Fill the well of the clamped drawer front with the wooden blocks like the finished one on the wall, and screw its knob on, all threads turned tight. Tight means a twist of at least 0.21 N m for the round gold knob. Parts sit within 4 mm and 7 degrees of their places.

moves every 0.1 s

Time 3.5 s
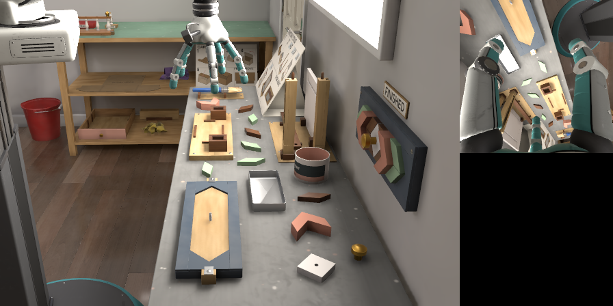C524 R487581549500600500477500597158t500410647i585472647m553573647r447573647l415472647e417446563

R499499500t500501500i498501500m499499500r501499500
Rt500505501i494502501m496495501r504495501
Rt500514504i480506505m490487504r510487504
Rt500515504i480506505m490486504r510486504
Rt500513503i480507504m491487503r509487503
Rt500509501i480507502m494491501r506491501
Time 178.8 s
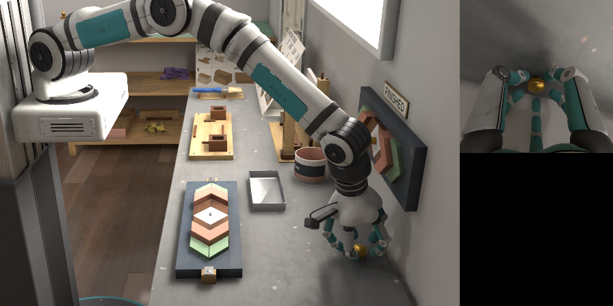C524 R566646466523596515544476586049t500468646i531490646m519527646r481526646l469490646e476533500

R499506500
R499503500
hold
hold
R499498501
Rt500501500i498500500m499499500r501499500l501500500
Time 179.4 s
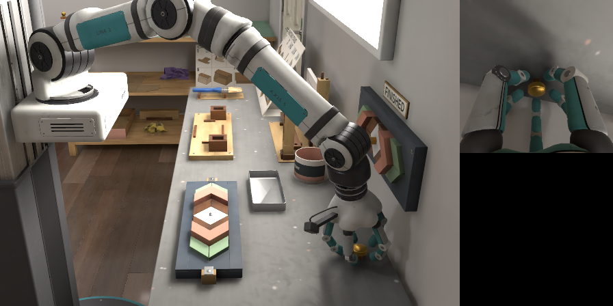C524 R566648466523596515544476586049t500468646i531490646m519527646r481526646l469490646e476534500

Rt500504500i495501500m497496500r503496500l504501500
hold
Rt500504500i495501500m497496500r503496500
Rt500504500i495502500m497496500r503496500l504501500
Rt500504500i495502500m497496500r503496500
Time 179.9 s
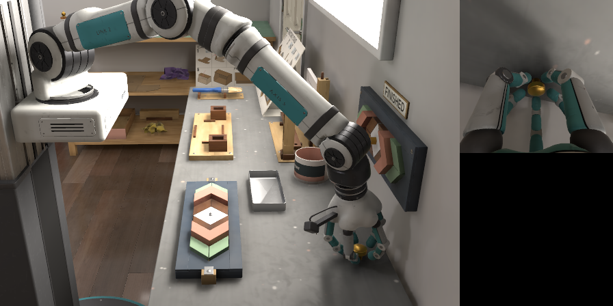C524 R566648466523596515544476586038t500473646i525491647m516522647r484522647l473491646e476534500

Rt500504500i495502500m497496500r503496500l504501500
Rt500504500i495502500m497496500r503496500l504501500
Rt500504501i499500500m497496500r503496500
Rt500502501m497496500r501500500l504502501
Rt500499500m500499500l504502501
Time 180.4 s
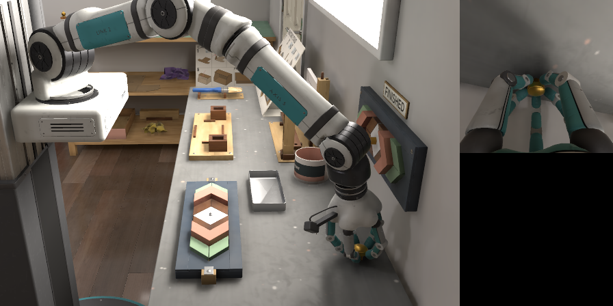C524 R566648466523596515544476586029t500477647i522493647m513518647r487518648l478492647e476534500

Rm500500499r500500499l504502500
Rt500505498i496502498m497496498r503495498l503501498
Rt500509497i491503496m493491496r506491496l507502496
Rt500507497m494492496r505492496l506502496
Rt500506498i493502497
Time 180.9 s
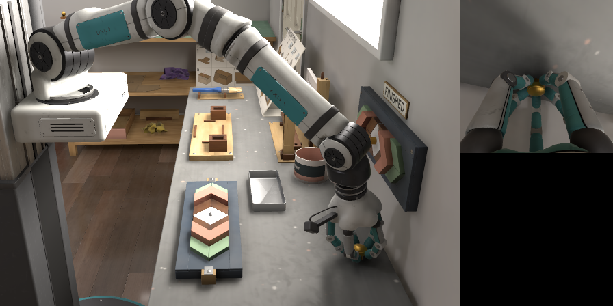C524 R566648466523596515544476586027t500478647i521493647m513517647r487517647l479493647e476534500

hold
Rr505493496
Rt500507497l507502497
Ri493503497m494493496r506493496
hold
Ri492503497l507503497
Rm494492496
Ri492502496m494492495
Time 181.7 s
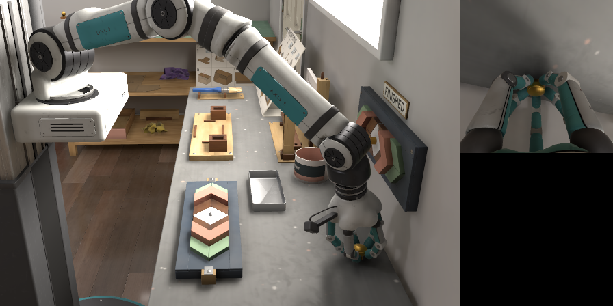C524 R566648466523596515544476586027t500478647i521493647m513517647r487517647l479493646e476534500

R499498500t500508497r506492496
R498497500
R496496501t500508496i492503496l508503496
R493496503i491503496m493491495r507492495
R489497505
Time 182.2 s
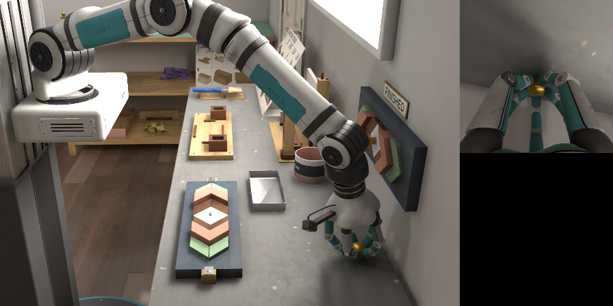C524 R565647466523596515544476586027t500478647i521493647m513517647r487517647l479494646e476532500

R485498506t500508496r507491495
R484498507
R484499507
R487500505
R491500504
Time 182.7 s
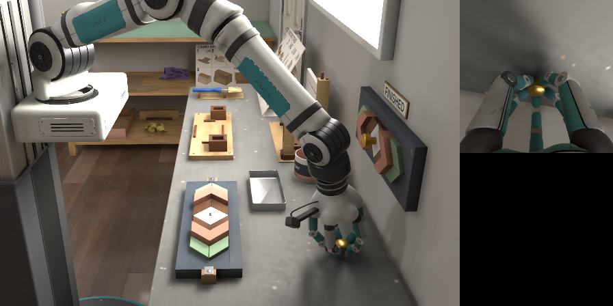C524 R558647469523596515544476586027t500478647i521493647m513517647r488517647l480494646e473525501

R495500502
R498500501
hold
hold
hold
Rt500504498i495501498m496495497r503495497l504501498
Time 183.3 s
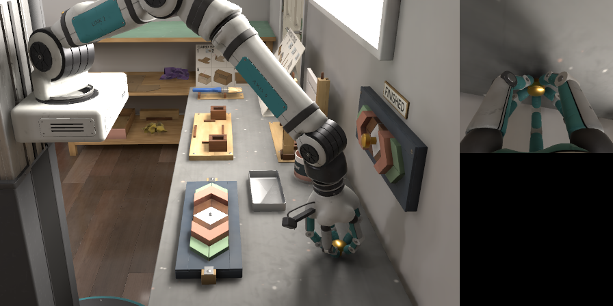C524 R556648469523596515544476586027t500478647i521493647m513517647r488517647l480494646e472525501

Rt500499500i499500500m500499500r500499500l501500500
Ri501500500m500501500r500501500l499500500
R499499501499500501500m500501500r500501500
R500499502496499506500t500500499i501500500m501501500r500501500l499500500
R501498502492499512500t500499500i501500500r499501500l499500500
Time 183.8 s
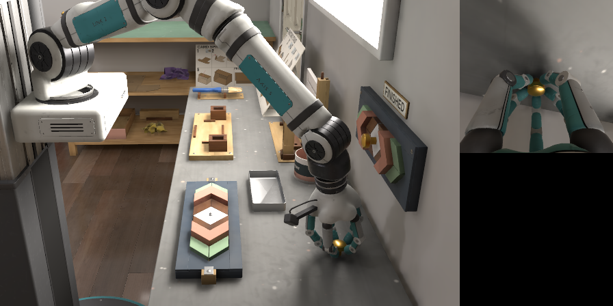C524 R557647470517598511545482588031t500476647i523493647m514518648r486519647l478493647e473525502

R502498502490499515500t500495500i505498500m503504500r497504500l495498500
R502498502490499514500t500494500m503505500
R501498501494500509500t500496500m503504500
Rt500499500m501502500
Rm500501499r499501499
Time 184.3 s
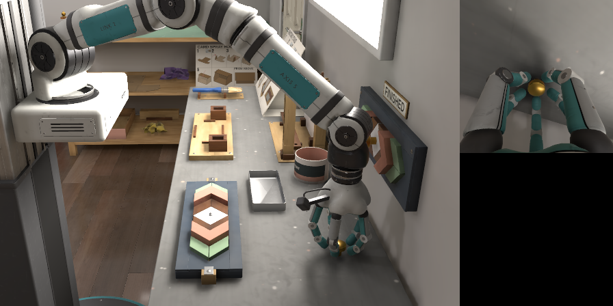C524 R557647470500600500546500589041t500471647i527491647m517523647r484523647l473491647e478530506

hold
Rt500503500i497501500m498497500r502497500l502501500
Rt500506500i494502500m497496500r503496500l505502500
Rm497496500
Rt500506500i494502500m496495500r503495500l505502500
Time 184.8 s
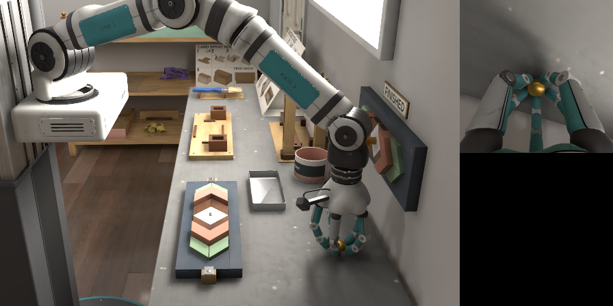C524 R557647470500600500546500589031t500476647i523492647m514519647r486519647l477493647e478530506

Rt500506500i494502500m497495500r503496500l505502500
Rt500500499i494502500m497495500r503496500l505501500
Rt500503499i496501499m498497499r502498499l503500499
Rt500507497i491503495m495493496r505493496l508502496
Rt500512495i486505491m492489492r508489492l513504492
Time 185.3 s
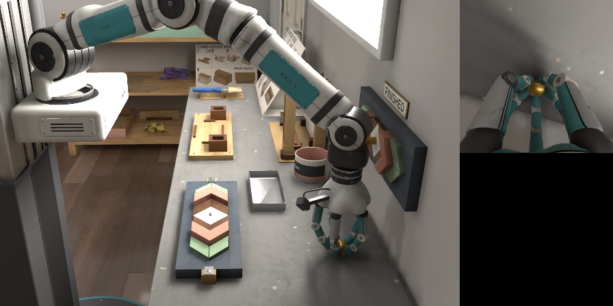C524 R557647470500600500546500589027t500479647i520493648m512517648r487517647l479493647e478530506

Rt500513494i483506490m490486491r510486491l516505491
Rt500512494i484506491
hold
Rm491487491
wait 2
R499490500
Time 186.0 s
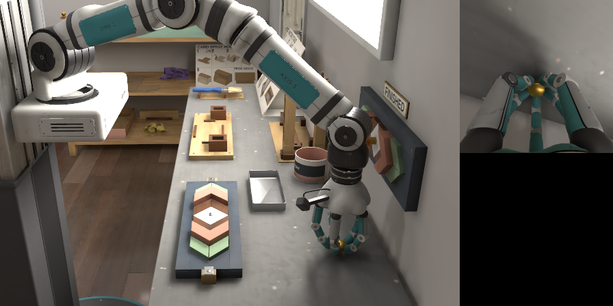C524 R557647470500600500546500589025t500480647i519494647m512517647r488517647l480494647e478530506

R497481501500499500500
R491469503499495500500
R481464507500490500500
R465473514500480500500
R451487519500472500500
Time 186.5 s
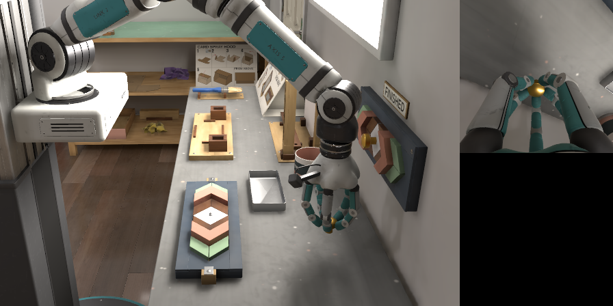C524 R549634473500600500530500595025t500480647i519494647m512517647r488517647l480494647e471515509

R443495523500468500500
R441497523500466500500
R440499523500466501500
R440499523500466501500
R440499524500466501500
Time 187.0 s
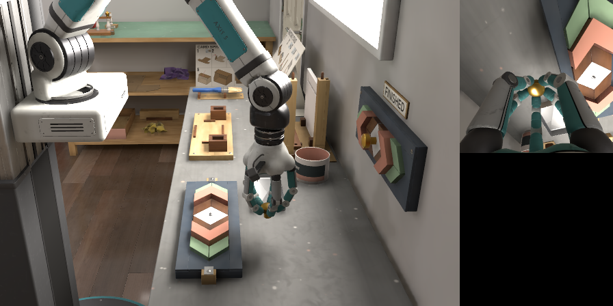C524 R518633485501600500469501595025t500480647i519494647m512517647r488517647l480494647e455495516

R441499523500466501500
R446500521500469501500
R453501518500473501500
R467505513501481501500
R482509507501489500500
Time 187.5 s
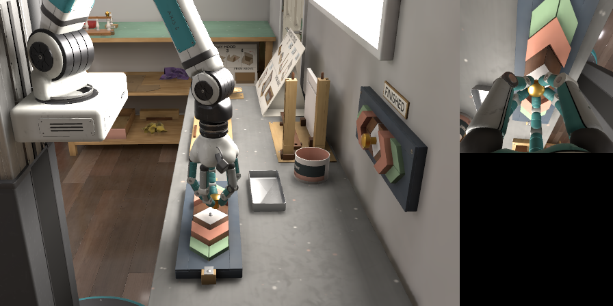C524 R491634496500600500426500567025t500480647i519494647m512517647r488517647l480494647e442486521

R493507502
R497502500500499501500
hold
hold
hold
hold
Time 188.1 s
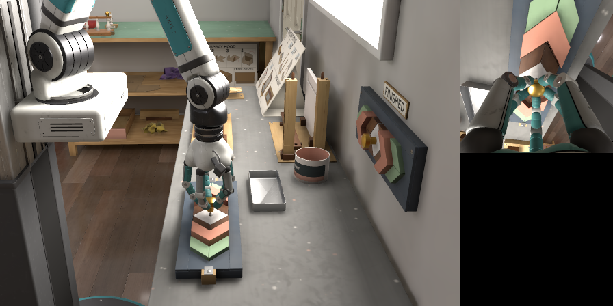C524 R490636496500600500423500564025t500480647i519494647m512517647r488517647l480494647e443486521

hold
R499500500
R499502500
R500503500
R500503500
R499502500
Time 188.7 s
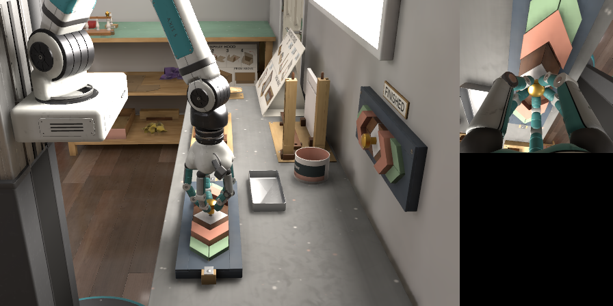C524 R490638496500600500423500564025t500480647i519494647m512517647r488517647l480494647e444487520

R498501500
R499501500
R499501500
hold
hold
R499500500500512500500t500513493i482506489m489485491r510484490l517505491
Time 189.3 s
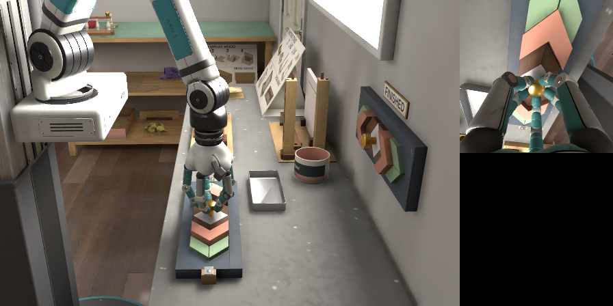C524 R490638496500600500423500564025t500480647i519494647m512517647r488517647l480494646e445488520

R499499500500525500500i481506489m489485490l517506490
R499499500500538500500m488485490l517505490
R499499500500548500500r510484489
R499499500500552500500
R499499500500553500500
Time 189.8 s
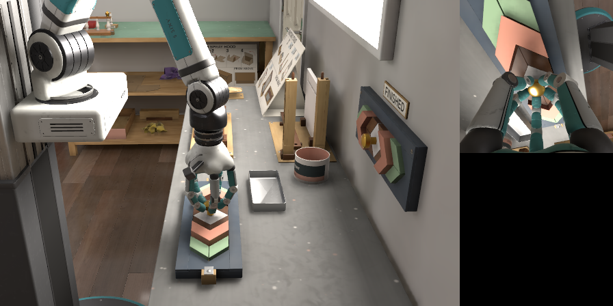C524 R490638496500600500475500597025t500480647i519494647m512517647r488517646l480494646e445487520

R499499500500554500500
R499499500500554500500
R500499500500553500500
R500499500500553500500
R500499500500553500500
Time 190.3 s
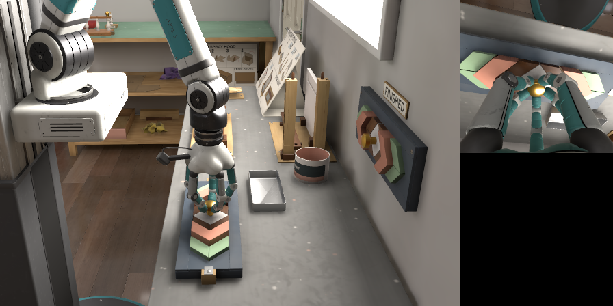C524 R490638496500600500575500566025t500480647i519493647m512517647r488517646l480494646e445487520

R500499500500553500500
R499499500500554499500
R499499500500554499500
R500499500500553500500
R500499500501553500500
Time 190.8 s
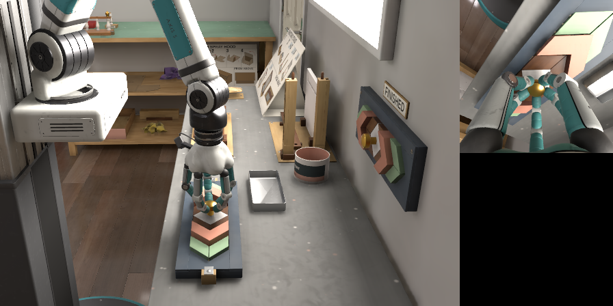C524 R490638496500600500596500473025t500480647i519493647m512517647r488517646l480494646e445488520

R499499500500554499500
R499499500500554500500
R499499500500553500500i481508489r510484490l517505491
R499499500500553499500
R499499500500554499500
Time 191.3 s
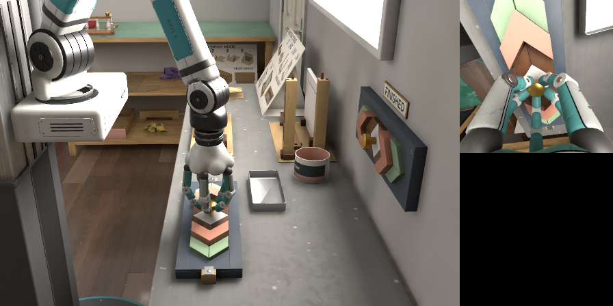C524 R490638496500600500539500408025t500480647i519494647m512517647r488517646l480494646e445487520

R499500500500554500500
R499500500500553500500
R499499500500553500500
R499499500500554500500
R499500500500554500500
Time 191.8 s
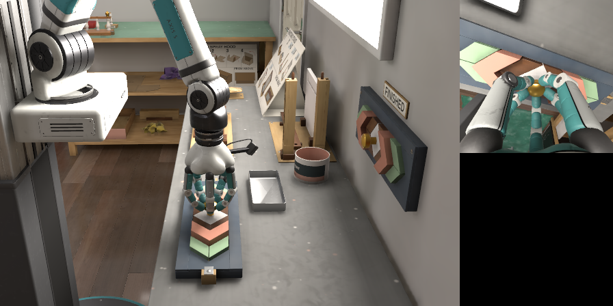C524 R490638496500600500436500423025t500480647i519494647m512517647r488517646l480494646e445488520

R499500500500553499500
R499499500500553499500
R499500500500553500500
R499500500500553500500
R499499500500544500500
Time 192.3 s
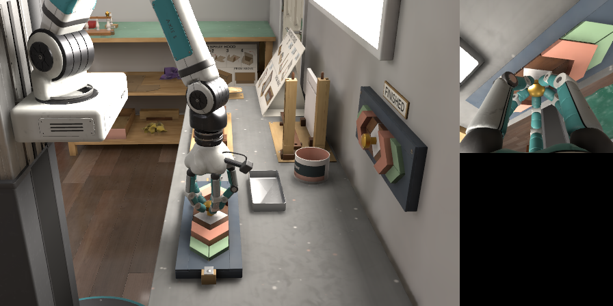C524 R490638496500600500401500512025t500480647i519494647m512517647r488517646l480494646e445488520

R499499500500523500500
hold
hold
R499500500500499500500t500511495i485506491m490488492r508486492l514504493
R499500500500497500500t500504498i494502497m496495497r503495497l505501498
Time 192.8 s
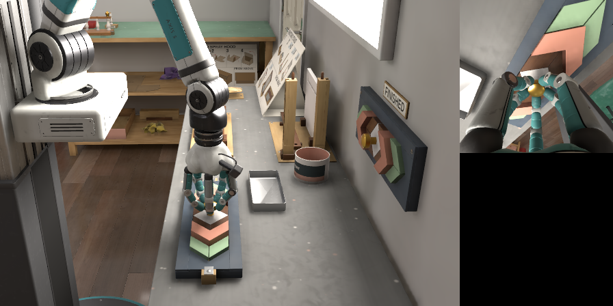C524 R490638496500600500405500531025t500480647i519494647m512517647r488517646l480494646e445488520

R499500500500495500500t500499500i501500500m501500500r500501500l499500500
R499500500500491500500m501500500
R499500500500480500500t500499500m501500500r500501500
R499500500500468500500i500499500m501500500l499500500
R499500500500458500500t500498500i502499500m502502500r499502500l498500500
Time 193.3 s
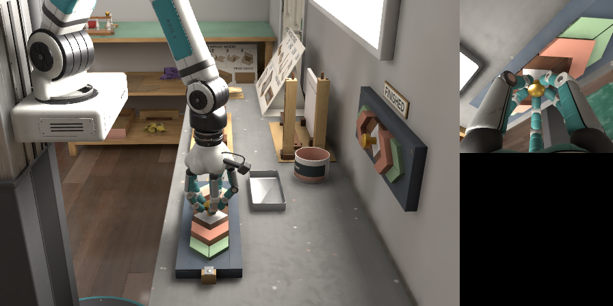C524 R490638496500600500400500501030t500478647i521494648m513519647r486519647l478493647e445488520

R499500500500451500500t500494499i507497499m504505499r497505499l494498499
R499499500500448500500t500494499m503504499l494498500
R499499500500447500500t500496500i504498499r498503500l496498500
R499499500500448500500t500499500m501501500l499499500
R499499500500448500500
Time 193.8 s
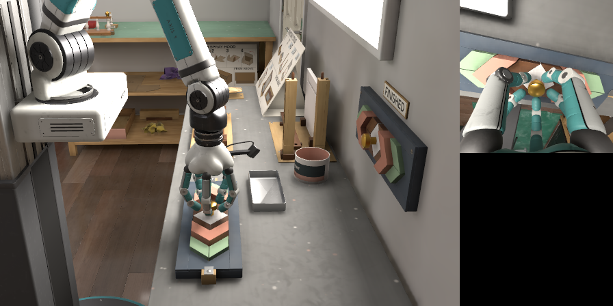C524 R490639496500600500441500420040t500472647i527491646m516523646r484523646l473491646e445488520

R500499500500447500500l501500500
R499500500500447500500
R499500500500448500500i500501500
R499499499500448500500
R499499499500448500500
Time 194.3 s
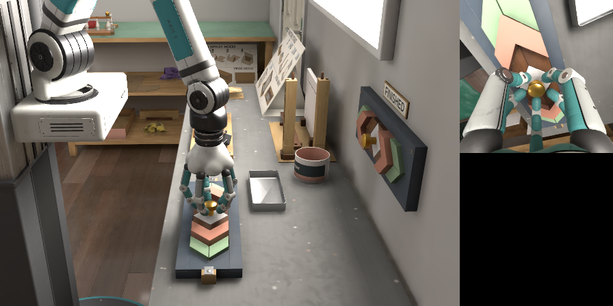C524 R490639496500600500534500406040t500472646i527491646m516523646r483523647l474491646e445488520

R499499500500448500500
R499499500500447500500
R499499500500447500500
R499500500500448500500
R500500500500448500500
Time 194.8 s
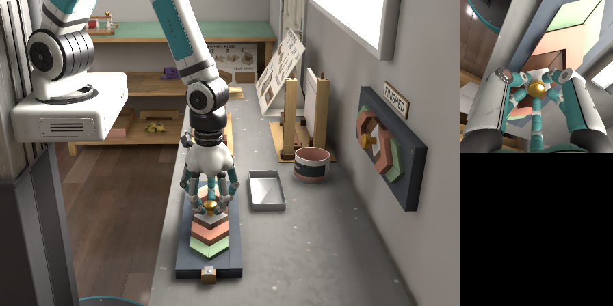C524 R490639496500600500594500467040t500472646i527492646m516523646r483523647l474491646e445488520

R500499500500448500500
R499499500500447500500
R499499500500447500500
R499499500500448500500
R499499500500448500500
